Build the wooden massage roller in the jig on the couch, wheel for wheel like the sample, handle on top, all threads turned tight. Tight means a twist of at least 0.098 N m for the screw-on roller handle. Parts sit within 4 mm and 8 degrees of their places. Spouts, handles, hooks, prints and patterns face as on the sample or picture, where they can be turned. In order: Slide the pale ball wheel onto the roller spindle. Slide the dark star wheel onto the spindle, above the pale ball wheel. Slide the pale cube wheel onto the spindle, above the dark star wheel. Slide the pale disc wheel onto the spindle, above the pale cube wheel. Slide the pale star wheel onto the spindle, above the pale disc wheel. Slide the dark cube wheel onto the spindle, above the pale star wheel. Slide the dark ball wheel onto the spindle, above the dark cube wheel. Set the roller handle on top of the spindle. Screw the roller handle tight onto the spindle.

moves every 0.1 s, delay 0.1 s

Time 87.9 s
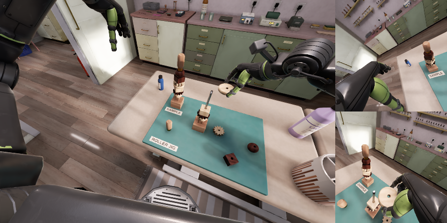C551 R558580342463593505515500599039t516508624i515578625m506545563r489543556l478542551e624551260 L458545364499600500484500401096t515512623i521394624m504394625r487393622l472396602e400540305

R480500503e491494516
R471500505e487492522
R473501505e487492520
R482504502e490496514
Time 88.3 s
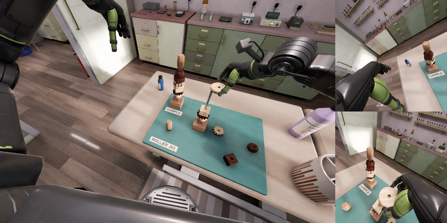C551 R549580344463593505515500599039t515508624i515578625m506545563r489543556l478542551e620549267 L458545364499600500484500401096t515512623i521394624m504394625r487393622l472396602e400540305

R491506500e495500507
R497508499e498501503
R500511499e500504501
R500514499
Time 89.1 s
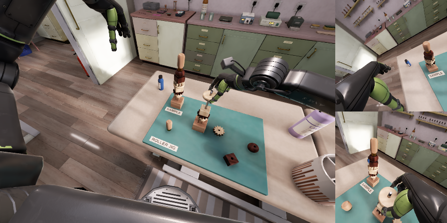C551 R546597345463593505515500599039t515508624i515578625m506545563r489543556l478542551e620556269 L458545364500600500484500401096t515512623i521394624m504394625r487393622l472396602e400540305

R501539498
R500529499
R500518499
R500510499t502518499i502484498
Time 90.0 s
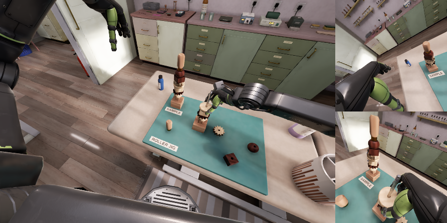C551 R546610345463593505515500599043t515505624i515581625m506545563r489543556l478542551e619563268 L458545364500600500484500401096t515512623i521394624m504394625r487393622l472396602e400540305

Rt500497500i500508500m500500506r500499503l500499503
Rt500501500m500500506r500498507l501498506
Rt500503500m500500506r500499504l501500503
Rm500499505r500500504l500500503
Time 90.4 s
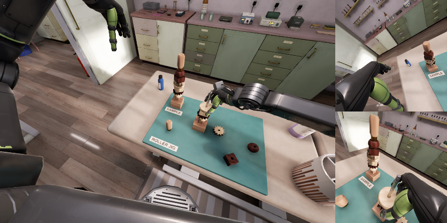C551 R546610345463593505515500599050t515502624i515590625m506544569r490541561l478540556e619563268 L458545364500600500484500401096t515512623i521394624m504394625r487393622l472396602e400540305

Rr500500502l500500502
Rt500501500r500500502
Rr500500502
Rr500500502l501500501
R503500499r500499501
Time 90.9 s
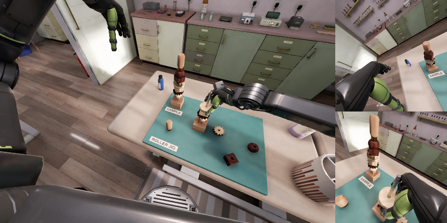C551 R546610345463593505515500599048t515503624i515590625m506543574r490541565l478540558e619563268 L458545364500600500484500401096t515512623i521394624m504394625r487393622l472396602e400540305

R508499498
R519496496l500499501
R529495494501501500500t500501500
R537504491501502500500t500507500i500494500l500499500
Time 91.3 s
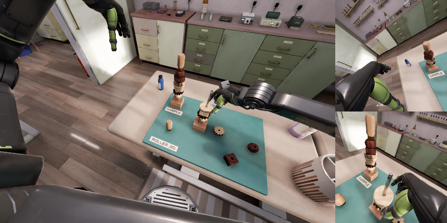C551 R554609344463593506515500599048t515504624i515590625m506543574r490540566l478539560e623561263 L458545364500600500484500401096t515512623i521394624m504394625r487393622l472396602e400540305

R538516487t500501500i500499500e514498471
R532531485500501500500t501509500i501492500m500500499r500500499l501500499e511503474
R523541485500501500500t500498500i500501500m500500501r500500501l501500500e507509480
R518546486500502500500t500498500r500500501e504512485
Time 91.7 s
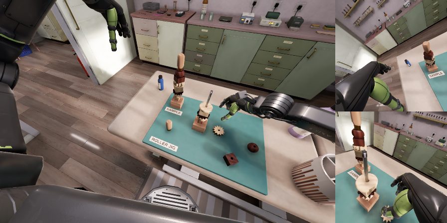C551 R567620338463593507517500599039t515510624i515584626m506543573r490540565l479539559e628563252 L458545364500600500484500401096t515512623i521394624m504394625r487393622l472396602e400540305

R515544488
R510538492500501499500
R505530495i500501500
R501521498500501500500
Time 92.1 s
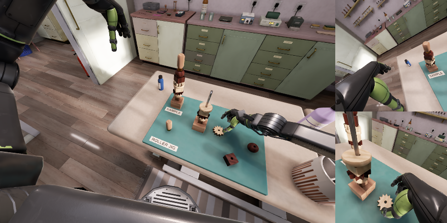C551 R572636335464593507519500598044t515506624i515587626m506543575r490540566l479539559e628569249 L458545364499600500484500401096t515512623i521394624m504394625r487393622l472396602e400540305

R500514499
R499507499
R499503499
hold
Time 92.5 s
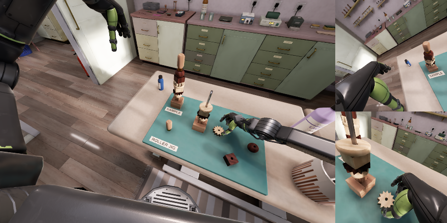C551 R572640335464593508519500598045t515506624i515588626m506543575r490540566l479539559e627571249 L458545364499600500484500401096t515512623i521394624m504394625r487393622l472396602e400540305

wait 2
R500503500
R500506500
R499513499500501500500
R499520499
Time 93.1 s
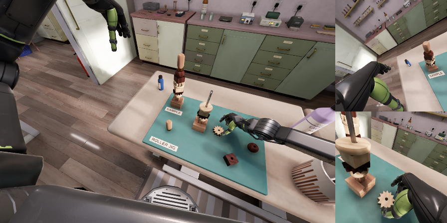C551 R572642335464593508520500598045t515506624i515588626m506543575r490540566l479539559e627572250 L458545364499600500484500401096t515512623i521394624m504394625r487393622l472396602e400540305

R499522500500501500500
R499519500
R500512499
R500506499
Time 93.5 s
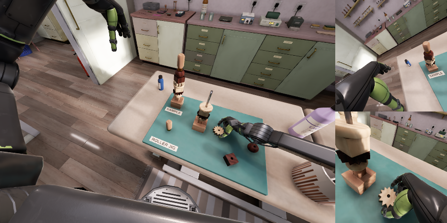C551 R572650335464593508521500598045t515506624i515588626m506543575r490540566l479539559e625576251 L458545364499600500484500401096t515512623i521394624m504394625r487393622l472396602e400540305

R500503499
hold
hold
Rt500504500i500496500
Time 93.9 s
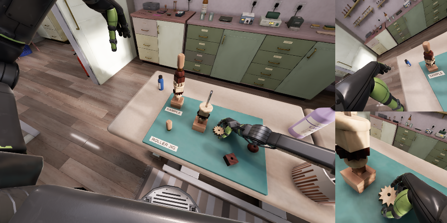C551 R572651335464593508521500598045t515506624i515588626m506543575r490540566l479539559e625576251 L458545364499600500484500401096t515512623i521394624m504394625r487393622l472396602e400540305

hold
Rt500504500i500496500
Rt500504500i500496500
Rt500504500i500496500
Ri500495500
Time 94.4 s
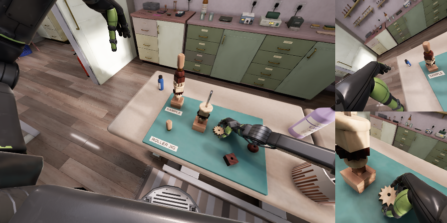C551 R572651335464593508521500598037t515511624i515582626m506543575r490540566l479539559e625576251 L458545364499600500484500401096t515512623i521394624m504394625r487393622l472396602e400540305

Rt500503500i500495500
Rt500503500i500495500
Rt500499500i500499500
Rt501507499i501492499m500500499r500500499
Rt501516498i502484497m500500497r500500497l500500498
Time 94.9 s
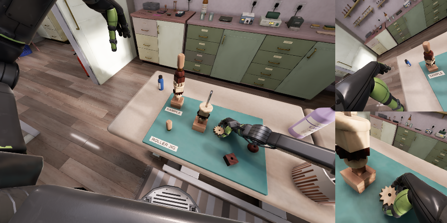C551 R572651335464593508521500598033t515512624i515578626m506543575r490540566l479539559e625576251 L458545364499600500484500401096t515512623i521394624m504394625r487393622l472396602e400540305

Rt501523496i502479495l501500497
Ri502480496m500500497r500500497
Rt501523496i502478495m500500497r500500497l501501497
Rt502522496m500500497r500500497
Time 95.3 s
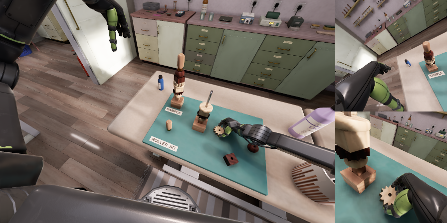C551 R572651335464593508521500598029t515516624i515576625m506543571r490540563l479539557e625576251 L458545364499600500484500401096t515512623i521394624m504394625r487393622l472396602e400540305

Rm500500497r500500497l500500498
Rm500500497r500501497l500500498
R499500499
R499497499m500500497r500501497l500501498
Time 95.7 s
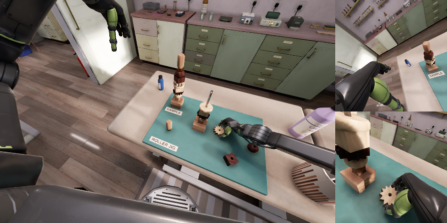C551 R572651335464593508521500598029t515516624i515576625m506543567r490540559l479539554e625576251 L458545364499600500484500401096t515512623i521394624m504394625r487393622l472396602e400540305

R500492499
R500480500
R498468500500499500500m500501498r500501499l500501499
R497458501e506476498
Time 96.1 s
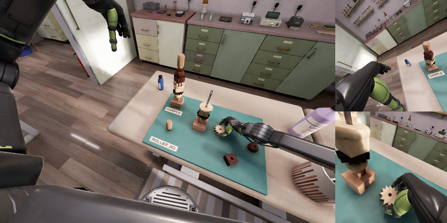C551 R572645335464593508521500598029t515516624i515576625m506543565r490541557l478540552e627572250 L458545364499600500484500401096t515512623i521394624m504394625r487393622l472396602e400540305

R495452501500499500500
R493450503500499500500m500501499r499501499l500501499
R490450504500498500500
R488450505
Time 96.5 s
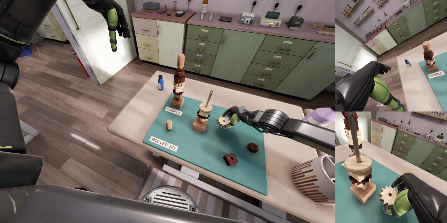C551 R570624337464593508519500598030t515516624i515576625m506545563r490542556l478542551e628564250 L458545364499600500484500401096t515512623i521394624m504394625r487393622l472396602e400540305

R487450506500499500500
R487451506500499500500
R487451506500498500500e497480512
R488451505e495479512
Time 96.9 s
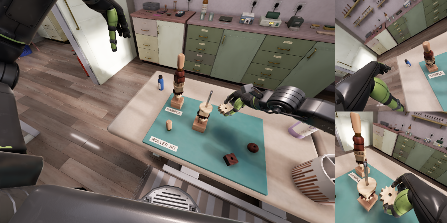C551 R565603339464593507517500598030t515516624i515576625m506545563r489542556l478542551e627557254 L458545364499600500484500401096t515512623i521394624m504394625r487393622l472396602e400540305

R489453505500499500500e494479513
R490461505
R491470503500499500500
R494479502
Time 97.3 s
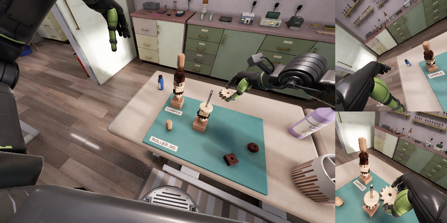C551 R560583341464593506516500599030t515516624i515576625m506545563r489542556l478542551e625549258 L458545364500600500484500401096t515512623i521394624m504394625r487393622l472396602e400540305

R497487501
R498494500
R499498499
R500500499
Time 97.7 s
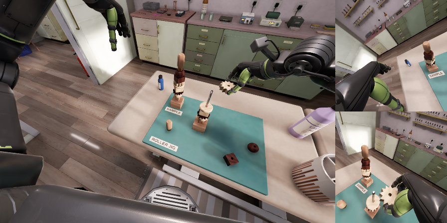C551 R559578342463593506515500599030t515516624i515576625m506545563r489542556l478542551e625548259 L458545364500600500484500401096t515512623i521394624m504394625r487393622l472396602e400540305

hold
hold
R497501500
R491501500
R480502502500499500500
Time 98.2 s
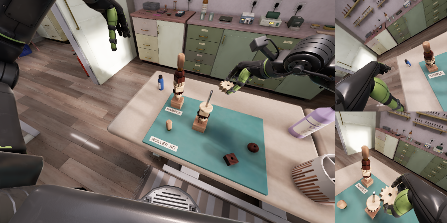C551 R557578342463593506516500599030t515516624i515576625m506545563r489542556l478542551e624548261 L458545364499600500484500401096t515512623i521394624m504394625r487393622l472396602e400540305

R471502503499499499500
R473503503499499499500
R480504502
R489507500
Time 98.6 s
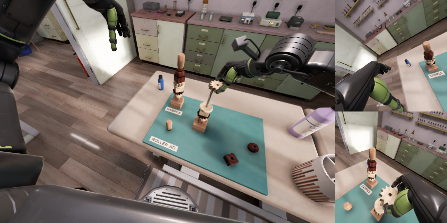C551 R547579344464593505514501599030t515516624i515576625m506545563r489542556l478542551e620547268 L458545364500600500484500401096t515512623i521394624m504394625r487393622l472396602e400540305

R496508499
R499509499
R500511499
R500519499
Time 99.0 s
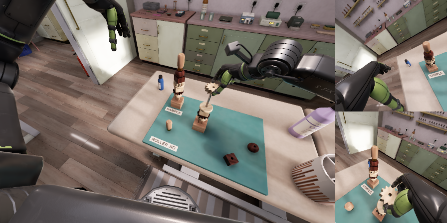C551 R546583344464593505514500599030t515516624i515576625m506545563r489542556l478542551e619549269 L458545364500600500484500401096t515512623i521394624m504394625r487393622l472396602e400540305

R500529499
R500539498
R500543499
R500537499e499512501
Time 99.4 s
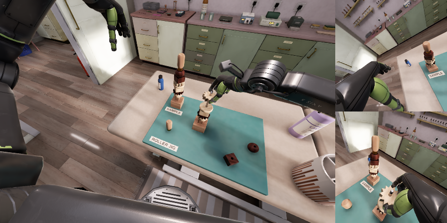C551 R546598344464593504514501599030t515516624i515576625m506545563r489542556l478542551e620556269 L458545364500600500484500401096t515512623i521394624m504394625r487393622l472396602e400540305

R500528499e499507501
R500517499
R500509499t501517497i502483497r500501500
R500504499t500506499i500494499
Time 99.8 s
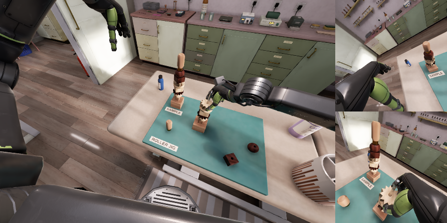C551 R546606344464593505514500599030t515516624i515576625m506545563r489542556l478542551e619559269 L458545364500600500484500401096t515512623i521394624m504394625r487393622l472396602e400540305

Rt500499500i500501500r500499500
Rt500497500i500503500r500499500
Rt500495500i500505500
Rt500490500i500511500m500499505r500499504l501498504
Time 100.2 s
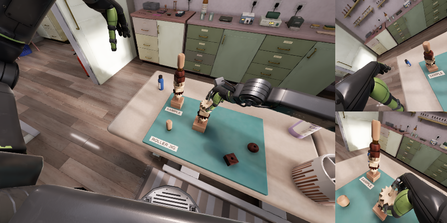C551 R546607344464593505514500599035t515512624i515579625m506545563r490542556l478542551e619559269 L458545364500600500484500401096t515512623i521394624m504394625r487393622l472396602e400540305

Ri500510500m500498507l500499503
Rt501496500i501505500m500499508r500499507l501498506
Rm500500506l500499503
Rt500501500m500500504r500499503
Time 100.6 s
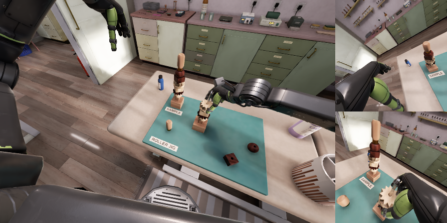C551 R546607344464593505514500599046t515505624i515588625m506544571r490540563l478540556e619559269 L458545364500600500484500401096t515512623i521394624m504394625r487393622l472396602e400540305

Rm500500503r500500502l500500502
Rr500500502
Rr500500502
Rl501500502
Rr500500501
hold
R503500498
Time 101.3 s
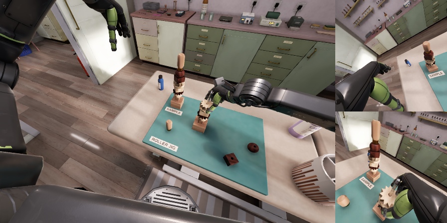C551 R546606344464593505514500599045t515506624i515588625m506544574r490540566l479539559e619559269 L458545364500600500484500401096t515512623i521394624m504394625r487393622l472396602e400540305

R509498497500499500500
R521495496500497500500
R533494493500495500500t500505500i499495500
R537501482500493500500t500507500i500493500r500500499
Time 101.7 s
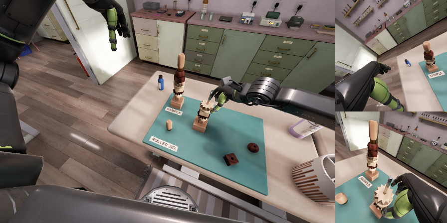C551 R554605342464593503510501600044t515507624i515587625m506544574r490540566l479539560e624558262 L458545364500600500484500401096t515512623i521394624m504394625r487393622l472396602e400540305

R535510470501493500500t500504500i500496500r501500500
R526520461500493500500t501507500i501493500m500500499r500500499l500500499
R518526457500492501500t500500501i500501500m500500501r500500501l500499500
R513528455500492501500t500499500m500500501
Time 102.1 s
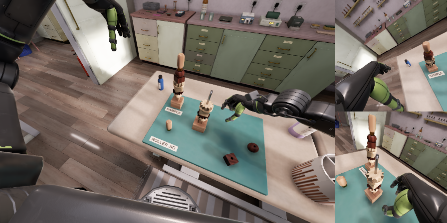C551 R566612328463593500499500600033t515514624i515580625m506544574r490540566l479539559e630559244 L458545364500600500484500401096t515512623i521394624m504394625r487393622l472396602e400540305

R513528455500492500500m500500501l500500501
R513528456500492500500
R513528457500493500500
R513529457499493501500r500500499
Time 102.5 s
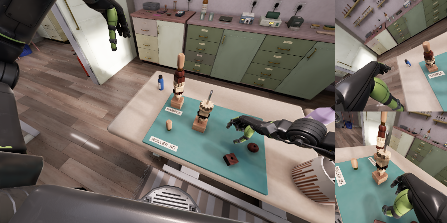C551 R571623309463593496488499599037t515511624i515583625m506544575r490540567l478539560e633559226 L458545364500600500484500401096t515512623i521394624m504394625r487393622l472396602e400540305

R512530460499493501500
R508531471500493500500
R504530483500494500500
R501523492500496500500
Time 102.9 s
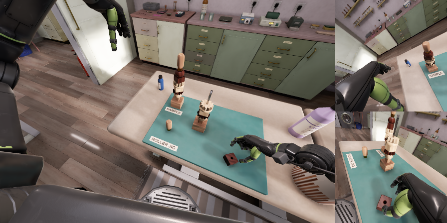C551 R575636296463593492478500598037t515511624i515583625m506544575r490540566l478539560e633559219 L458545364499600500484500401096t515512623i521394624m504394625r487393622l472396602e400540306

R500516497
R499509499500499500500
R499504499
hold
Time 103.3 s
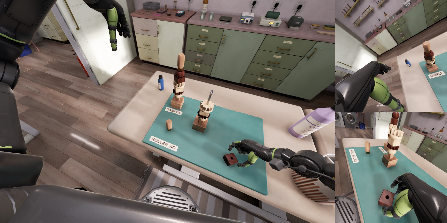C551 R575640295463592491476500597037t515511624i515583625m506544575r490540566l478539560e633560220 L458545364499600500484500401096t515512623i521394624m504394625r487393622l472396602e400540305

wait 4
R499501500
hold
hold
hold
R498504500
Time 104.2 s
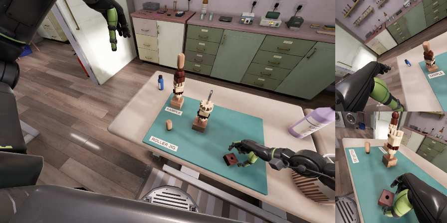C551 R575640296463593491476500597037t515511624i515583625m506544575r490540566l478539560e633560221 L458545364499600500484500401096t515512623i521394624m504394625r487393622l472396602e400540305

R498508500500500499500
R498516500
R499521500
R499517500500501500500
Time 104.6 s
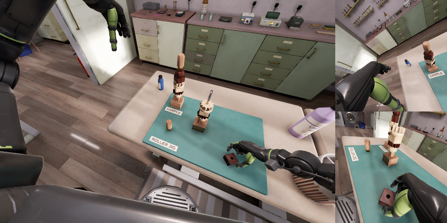C551 R575646296464593491476500597037t515511624i515583625m506544575r490540566l478539560e633562224 L458545364499600500484500401096t515512623i521394624m504394625r487393622l472396602e400540305

R499510499
hold
hold
hold
